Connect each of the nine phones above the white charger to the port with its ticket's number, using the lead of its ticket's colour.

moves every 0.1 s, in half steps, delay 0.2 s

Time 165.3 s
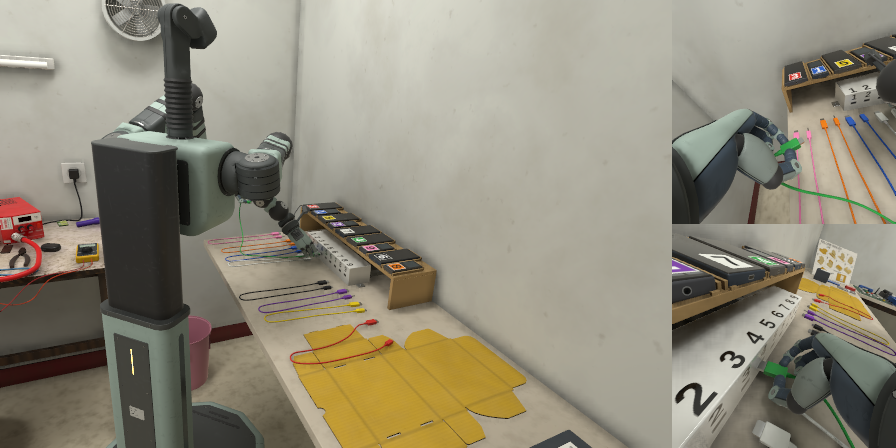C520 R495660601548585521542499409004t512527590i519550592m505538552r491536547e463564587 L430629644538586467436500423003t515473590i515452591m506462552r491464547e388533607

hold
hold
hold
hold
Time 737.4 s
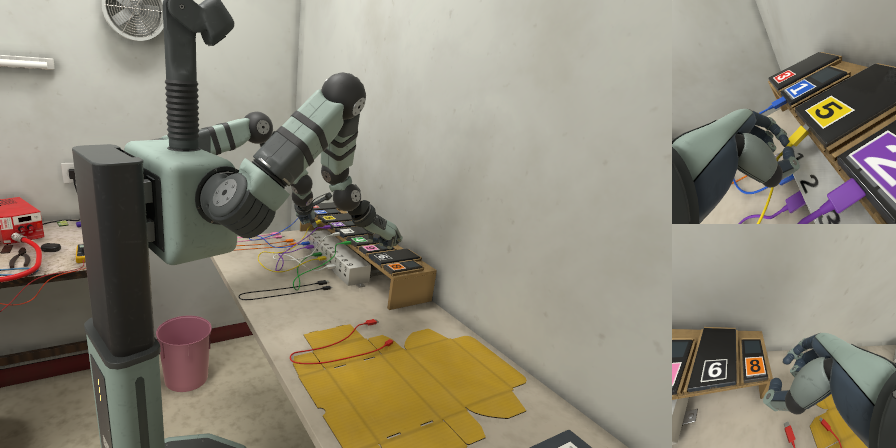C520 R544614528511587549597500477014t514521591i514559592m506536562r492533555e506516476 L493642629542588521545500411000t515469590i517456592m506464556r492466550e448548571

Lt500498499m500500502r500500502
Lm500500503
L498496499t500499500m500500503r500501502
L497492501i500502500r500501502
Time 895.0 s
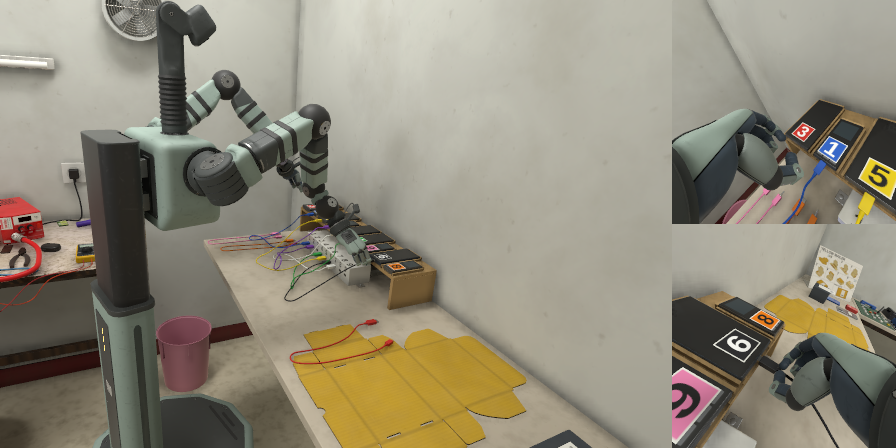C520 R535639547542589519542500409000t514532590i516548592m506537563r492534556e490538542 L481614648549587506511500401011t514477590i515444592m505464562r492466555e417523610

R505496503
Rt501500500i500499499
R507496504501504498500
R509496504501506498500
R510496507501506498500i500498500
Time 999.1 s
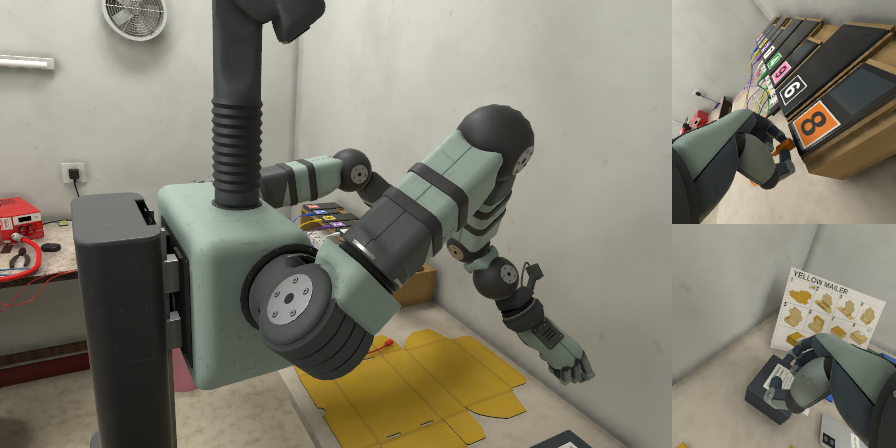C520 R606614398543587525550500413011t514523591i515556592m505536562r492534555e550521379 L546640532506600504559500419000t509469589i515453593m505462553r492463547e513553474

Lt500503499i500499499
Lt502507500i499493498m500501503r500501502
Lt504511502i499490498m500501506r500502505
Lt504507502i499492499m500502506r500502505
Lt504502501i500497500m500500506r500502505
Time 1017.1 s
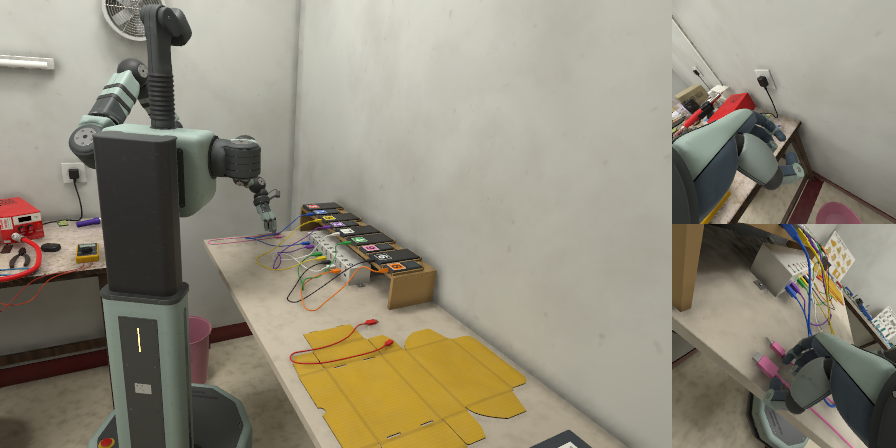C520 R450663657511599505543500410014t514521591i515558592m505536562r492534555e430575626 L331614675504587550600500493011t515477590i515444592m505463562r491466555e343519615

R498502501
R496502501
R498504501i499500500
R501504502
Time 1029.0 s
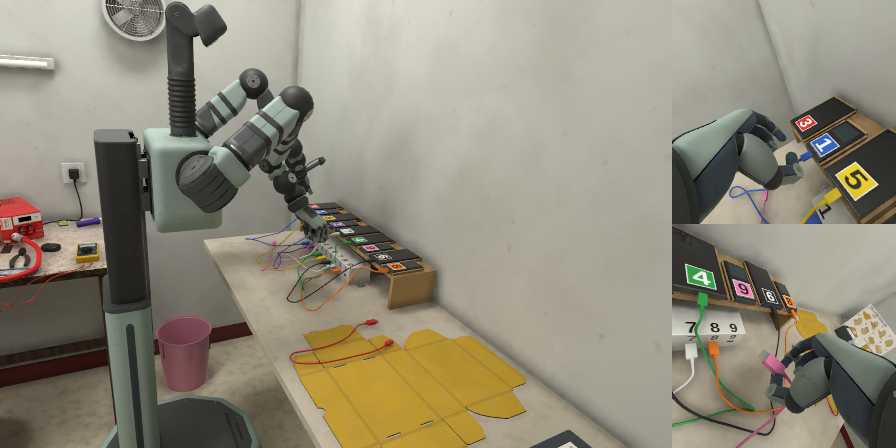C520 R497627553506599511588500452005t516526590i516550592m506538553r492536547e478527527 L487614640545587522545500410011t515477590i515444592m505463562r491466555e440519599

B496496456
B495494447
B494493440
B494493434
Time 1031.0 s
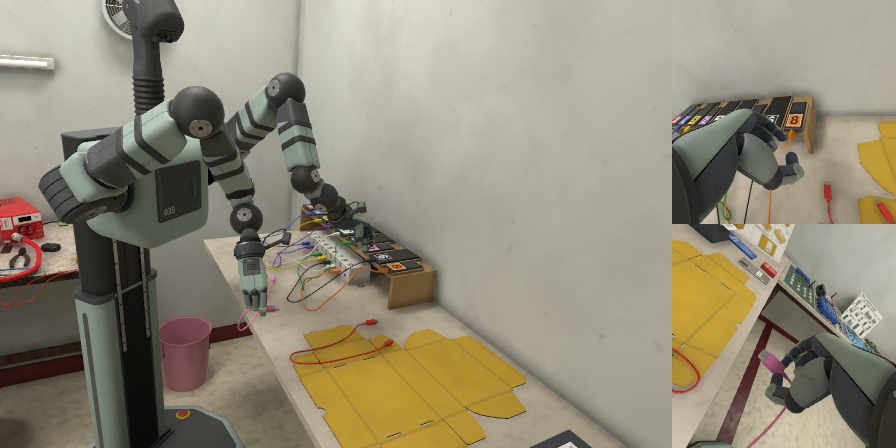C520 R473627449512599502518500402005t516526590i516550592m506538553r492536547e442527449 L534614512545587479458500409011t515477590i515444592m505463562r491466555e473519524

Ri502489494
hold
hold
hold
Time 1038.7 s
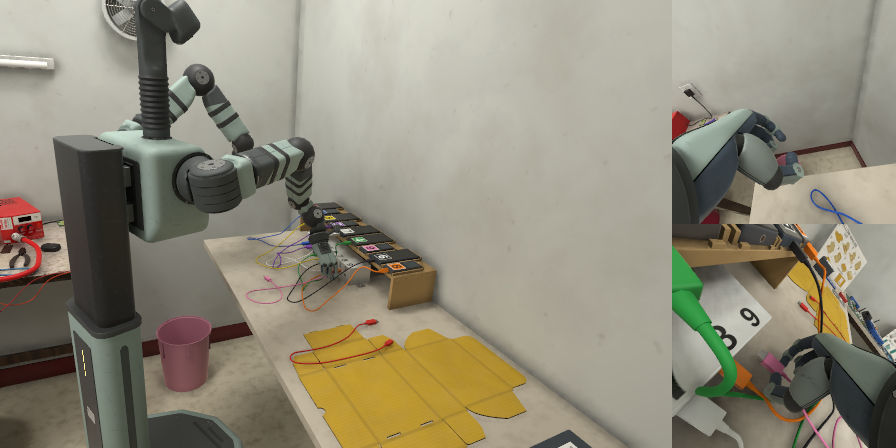C520 R510659559506600506542503409005t518526591i517550592m506538553r492536547e480560542 L430614644533587537574500433011t515477590i515444592m505463562r491466555e401519589

hold
hold
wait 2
R501498498
R504498498497500501500
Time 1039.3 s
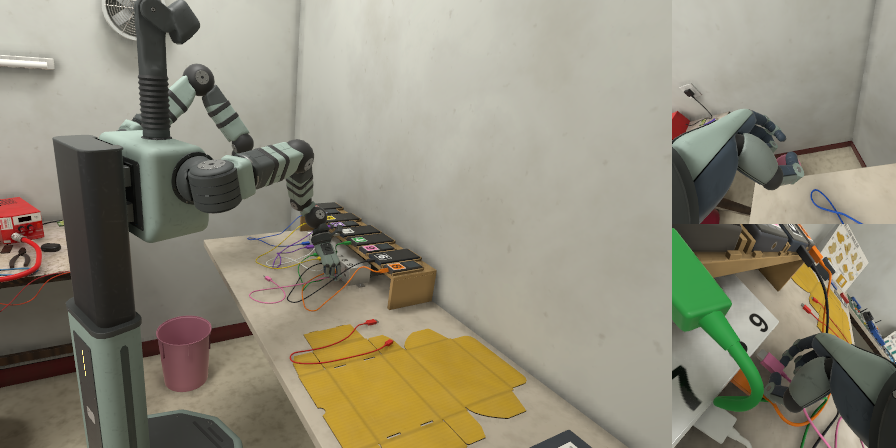C520 R511660559506600506542503409005t518526591i517550592m506538553r492536547e480561542 L430614644533587537574500433011t515477590i515444592m505463562r491466555e401519589

R507498500497498501500
R506498502498498499500
R506498502
R504498500
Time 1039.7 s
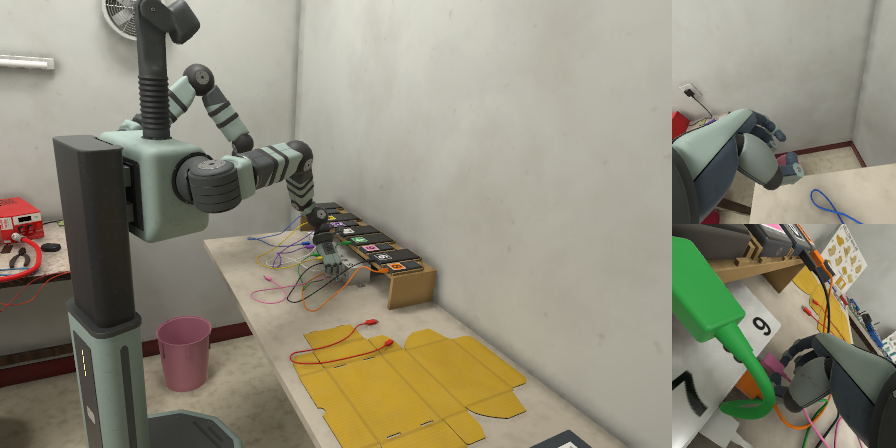C520 R512660560506600505543502410005t518526591i517550592m506538553r492536547e480562543 L430614644533587537574500433011t515477590i515444592m505463562r491466555e401519589

R503498499
R501498498
R501498498
R503498499
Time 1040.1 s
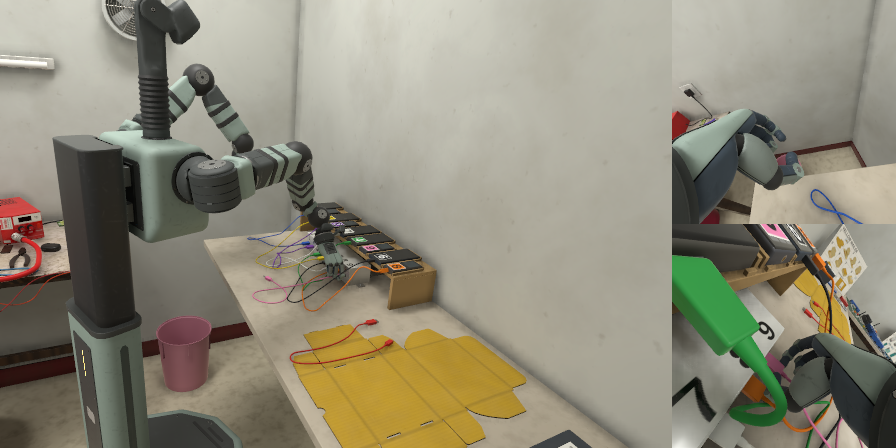C520 R513660560506600504543501410005t518526591i517550592m506538553r492536547e479563543 L430614644533587537574500433011t515477590i515444592m505463562r491466555e401519589

hold
R499498497
hold
hold
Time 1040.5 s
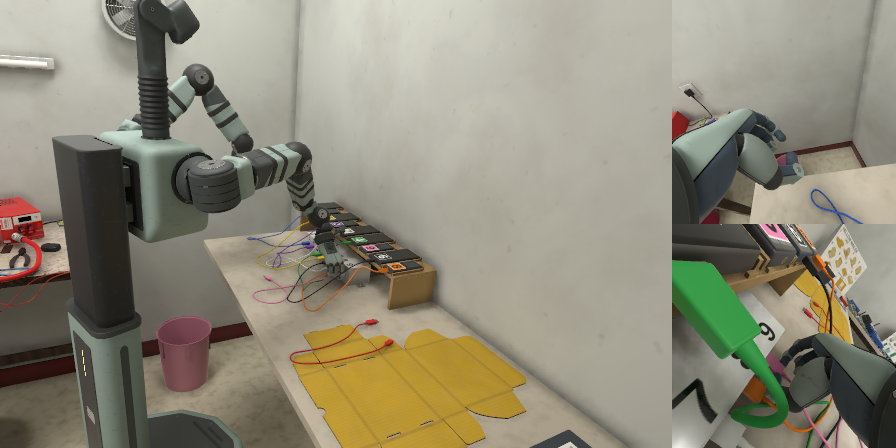C520 R514660560506600504543501410005t518526591i517550592m506538553r492536547e479563543 L429614644533587537574500433011t515477590i515444592m505463562r491466555e401519589

hold
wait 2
Rt500509497i499491495
Rt501510496i500490494
R499500497496500500500t501515493i501486491
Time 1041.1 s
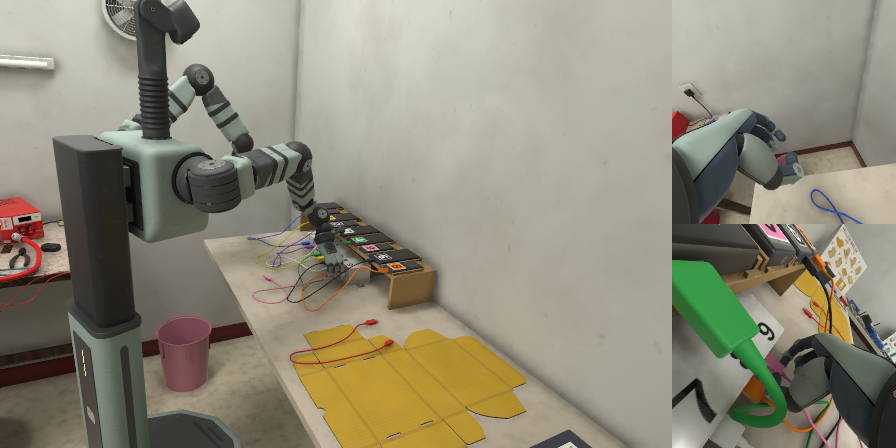C520 R514660560506600504543501410005t518526591i517550592m506538553r492536547e479563543 L429614644533587537574500433011t515477590i515444592m505463562r491466555e401519589

R501500498494500498500i503487492
R503498499500500500500t501512494i501489493
R503498499506500502500t502514493i502487492
R503500499t502515492i503486491
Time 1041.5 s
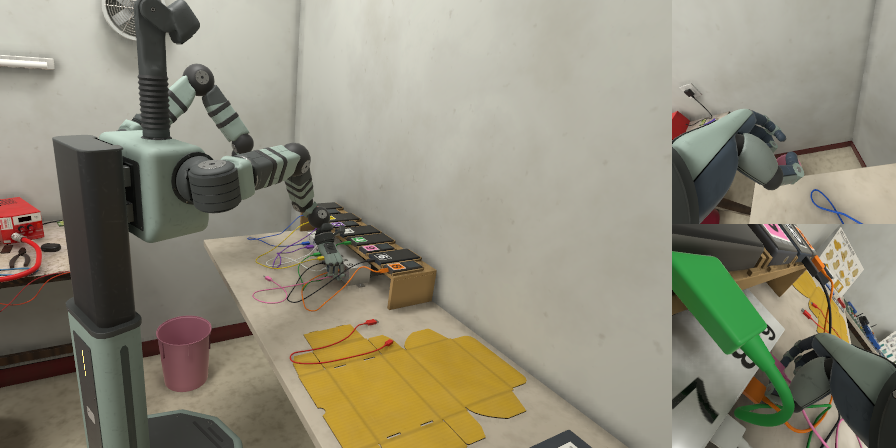C520 R514660560507600502543499410005t517526591i516549592m506538553r492536547e478564544 L429614644533587537574500433011t515477590i515444592m505463562r491466555e401519589

R504500500498500499500t502517491i504485490
Ri504484489
hold
hold
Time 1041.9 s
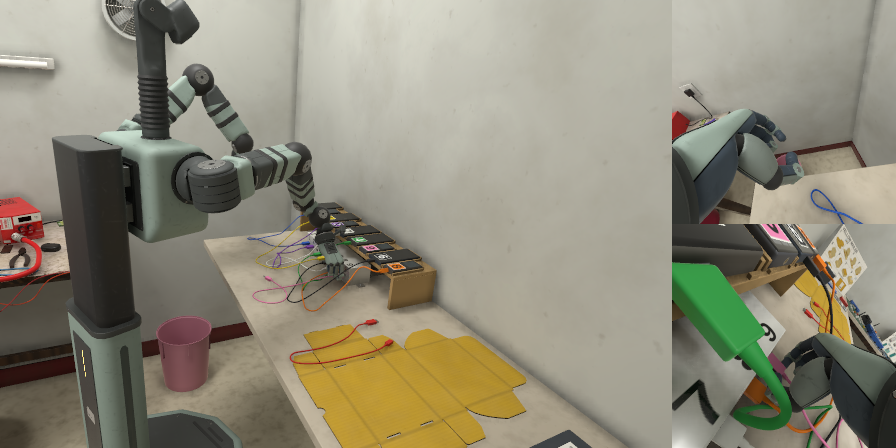C520 R514660560506600503543501410004t517526591i515549592m506538553r492536547e478564544 L429614644533587537574500433011t515477590i515444592m505463562r491466555e401519589

hold
R501498498
R498498496502500501500
R494500494
R490500493t500516492i503486491
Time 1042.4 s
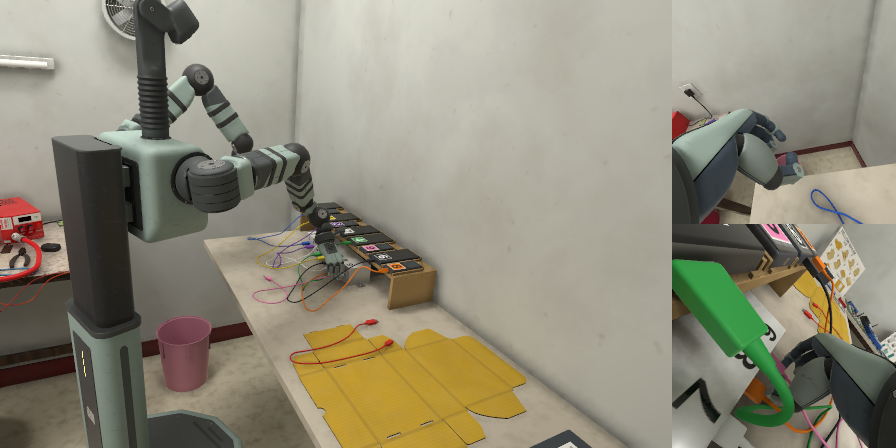C520 R514660561506600503543500410004t517526591i515549592m506538553r492536547e478564544 L429614644533587537574500433011t515477590i515444592m505463562r491466555e402519589

R490498493t499511495i502490494m500500499r500501499
R493496493t499507497i502492496
R494498494
hold
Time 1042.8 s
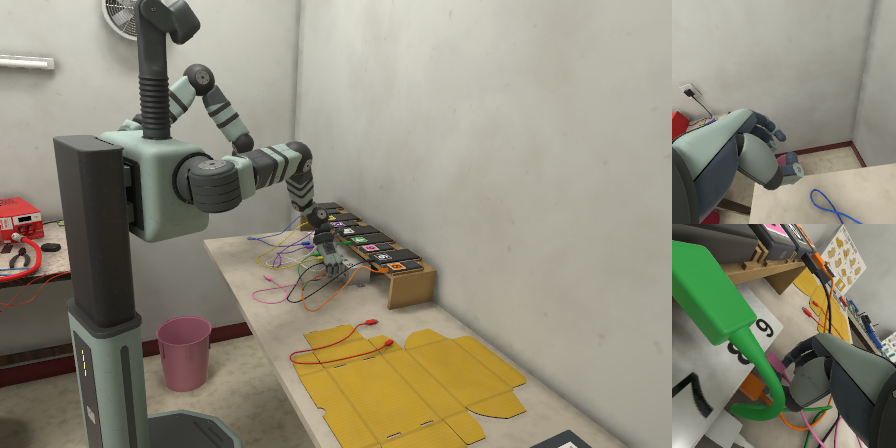C520 R513660560506600504543501410004t518527591i515550592m506538553r492536547e479563543 L430614644533587537574500433011t515477590i515444592m505463562r491466555e402519589

Ri501492495
hold
hold
hold
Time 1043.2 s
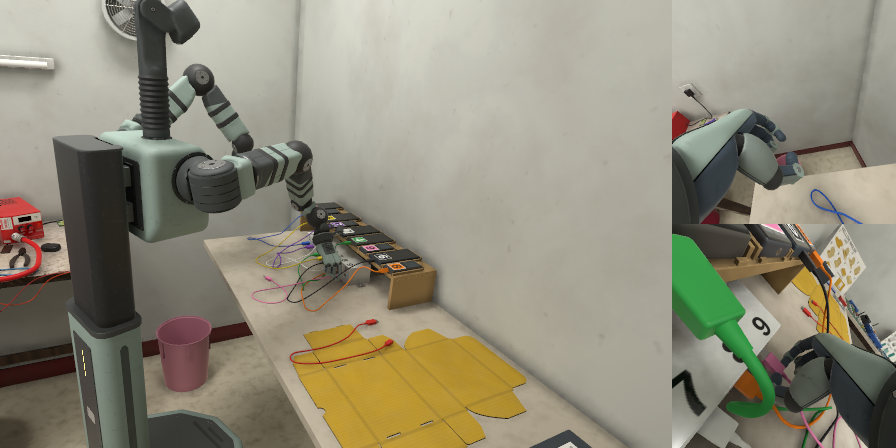C520 R512660559506600504543501410005t517526591i516550592m506538552r492537546e479562543 L430614644533587537574500433011t515477590i515444592m505463562r491466555e401519589

R498498499
hold
R498498499
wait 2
R498498499498494496500t499508497r500500501
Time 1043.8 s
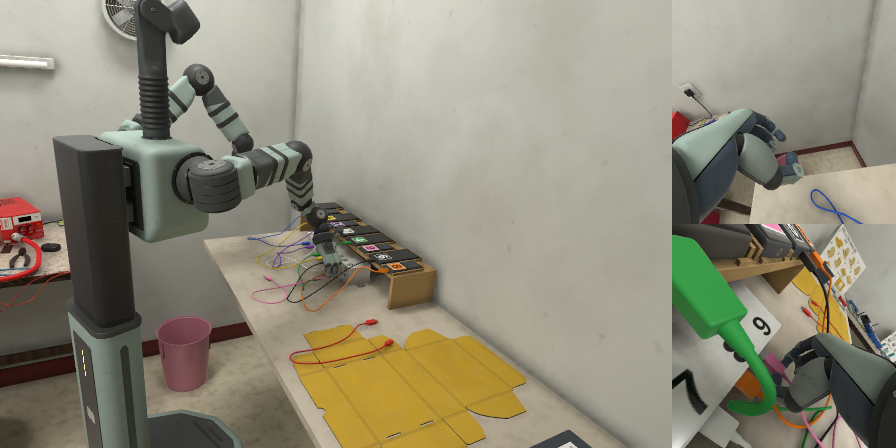C520 R512660560506600504543501410005t517526591i516550592m506538552r492537546e479562543 L430614644533587537574500433011t515477590i515444592m505463562r491466555e401519589

R498498499494490494500
R499498497492488495500
R501498498492488495500
R500498500495492497500
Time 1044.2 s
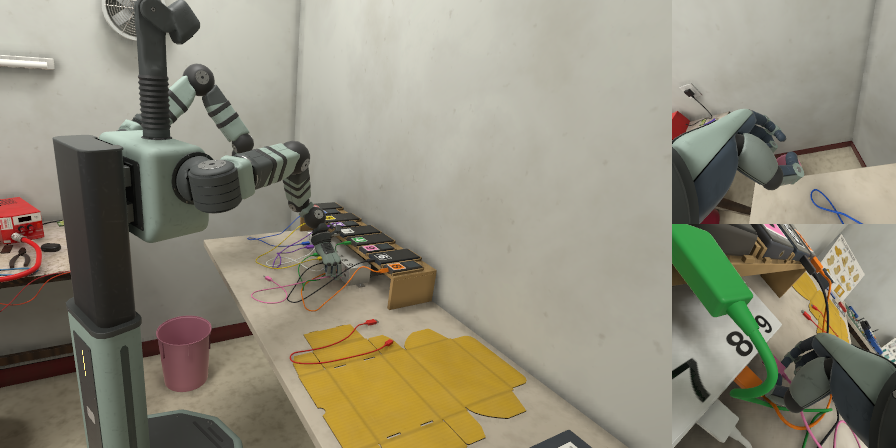C520 R512660560508600501548497412005t516526591i515550592m506538552r492537547e477563544 L430614644533587537574500433011t515477590i515444592m505463562r491466555e401519589

hold
Rt499509496i501491496
R498500496
hold
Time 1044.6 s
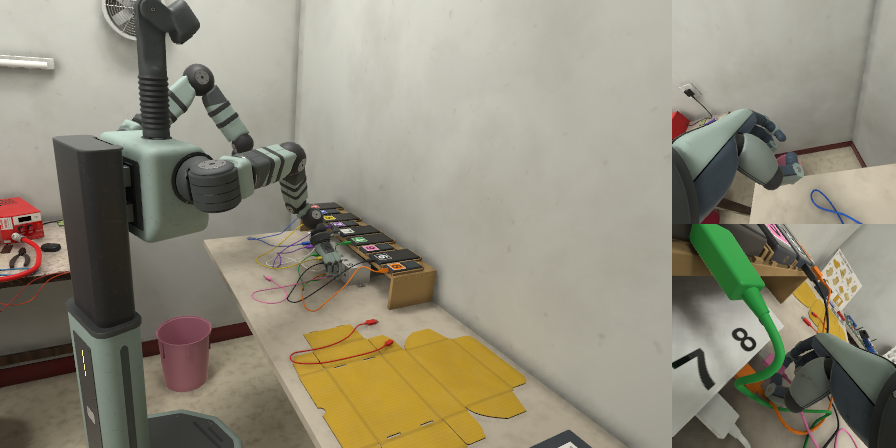C520 R512659560510599498552493415005t516526591i515550592m506538552r492537547e475564546 L429614644533587537574500433011t515477590i515444592m505463562r491466555e401519589

hold
R501498498502504501500
R504498498502508501500
R504500498
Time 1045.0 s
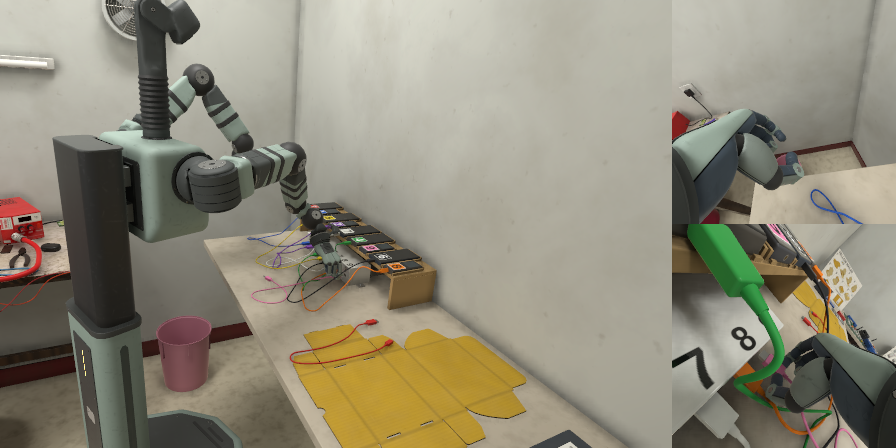C520 R512660560510599498551493415005t515526591i515550592m506538552r492537547e475564546 L430614644533587537574500433011t515477590i515444592m505463562r491466555e401519589

R501500498500502500500
hold
hold
hold
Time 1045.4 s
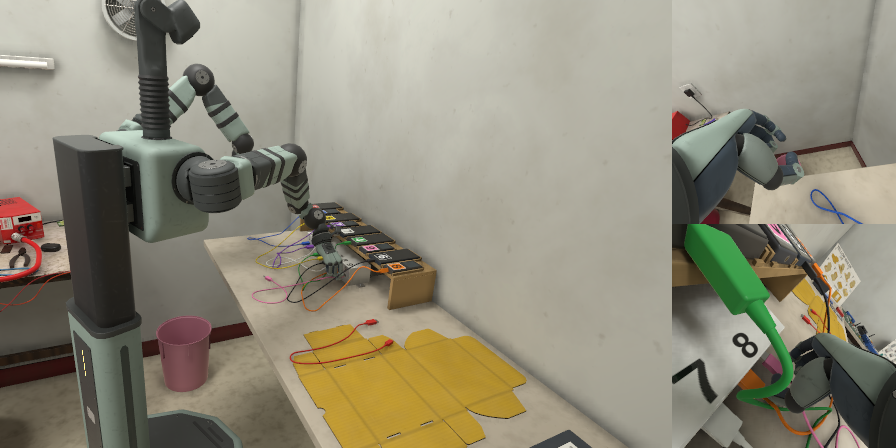C520 R513660560509600498548494413005t515526591i515550592m506538552r492537547e475565545 L430614644533587537574500433011t515477590i515444592m505463562r491466555e401519589

R501498498
R503498499
R504498500
R504498500
R504500500
R504500500
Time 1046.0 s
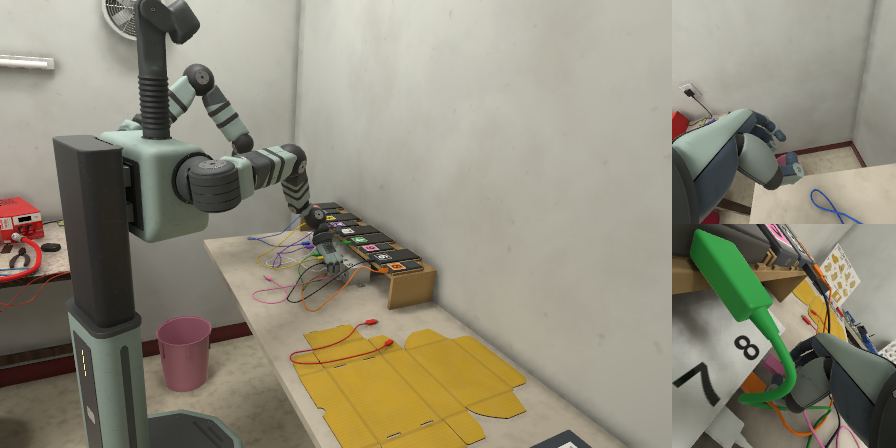C520 R514660560509600499548494413005t515526591i515550592m506538552r492537547e475565546 L430614644533587537574500433011t515477590i515444592m505463562r491466555e401519589

Rt501510495i502490494
R498498499t502512494i503487493m500500501
hold
hold
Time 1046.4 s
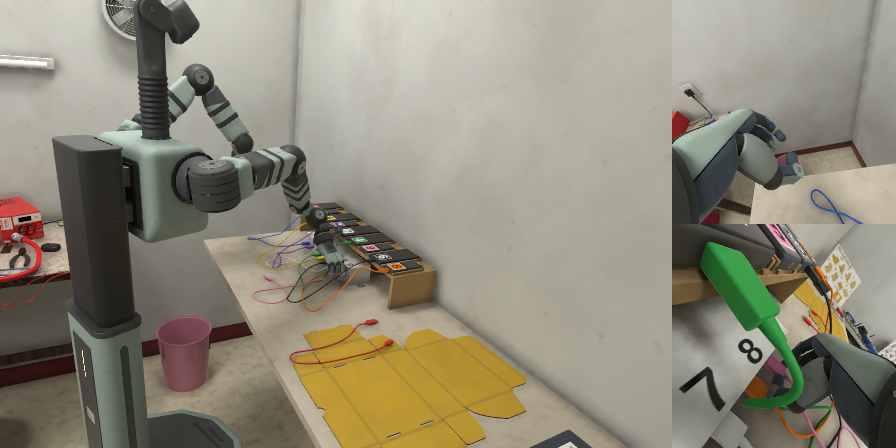C520 R514660561509600499549494413005t514526591i515550592m506538552r492537547e475566546 L429614644533587537574500433011t515477590i515444592m505463562r491466555e401519589

R499500497
hold
hold
Rt502514493i503486491
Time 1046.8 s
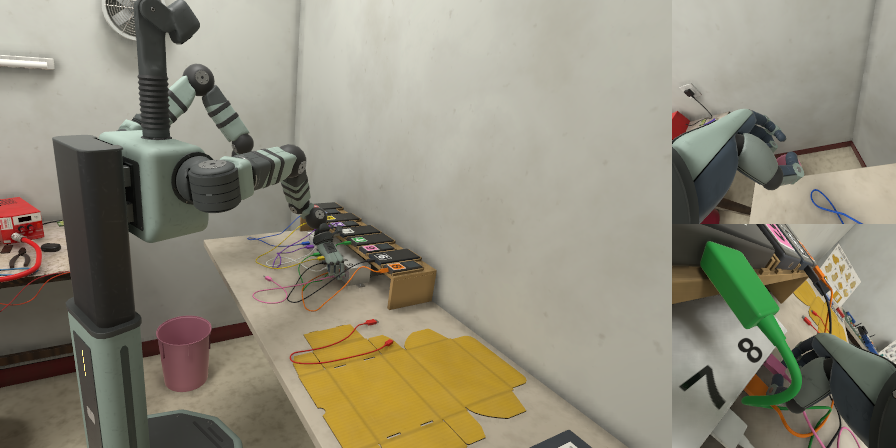C520 R514660561509600499549494413004t515526591i515550592m506538553r492537547e475566546 L430614644533587537574500433011t515477590i515444592m505463562r491466555e402519589

R499498497t502516492i503484490
Rt502518490i504482488
Rt502516491i503484489
R501496498t502516491i503483488
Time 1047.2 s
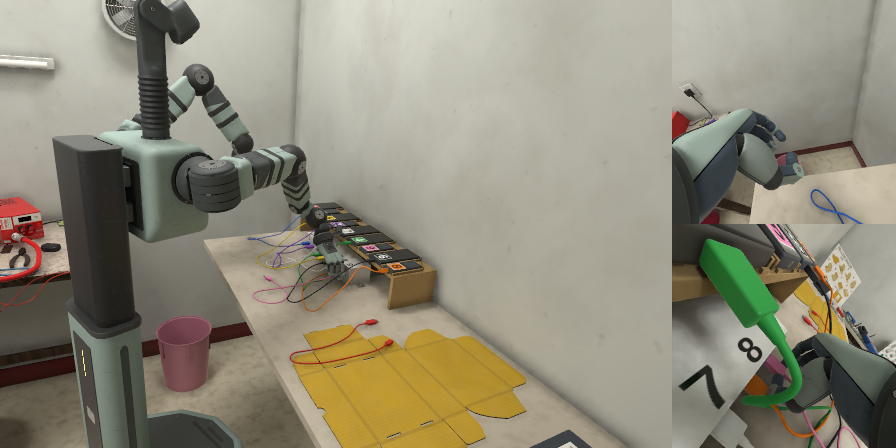C520 R514660561509600499549494413004t515527590i515550592m506538553r492537547e475566546 L429614644533587537574500433011t515477590i515444592m505463562r491466555e401519589

R501496498503500502500t502515493i503484490m500500499
Rt502516491i503483488
R503498499497500498500t502517491i504482488
R503498499
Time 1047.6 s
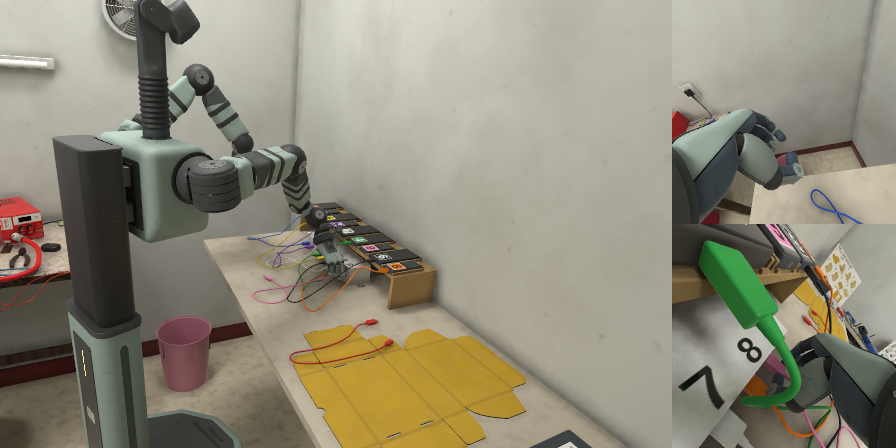C520 R514660561509600499549495413004t515527590i515550592m506538553r492537547e476565545 L429614644533587537574500433011t515477590i515444592m505463562r491466555e401519589

R502498501501500498500
R503498499504500500500
hold
hold
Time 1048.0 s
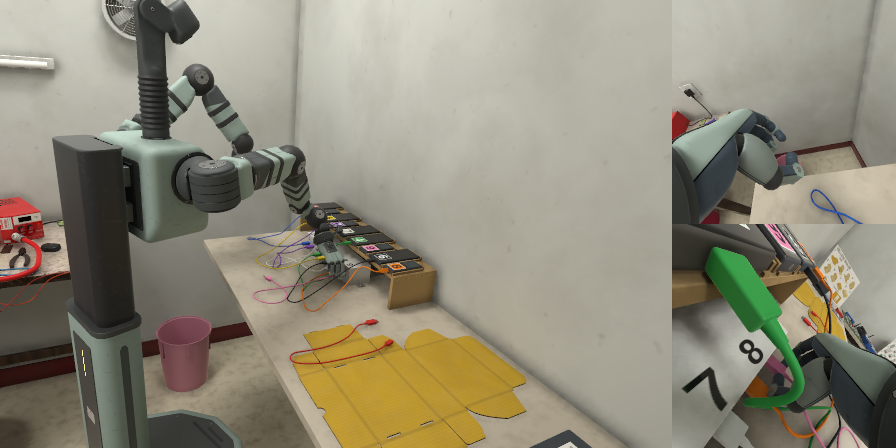C520 R514659561510600498548494413003t514528590i515550593m506538552r492537547e475566546 L429614644533587537574500433011t515477590i515444592m505463562r491466555e401519589

hold
hold
hold
hold
R502498501498500499500
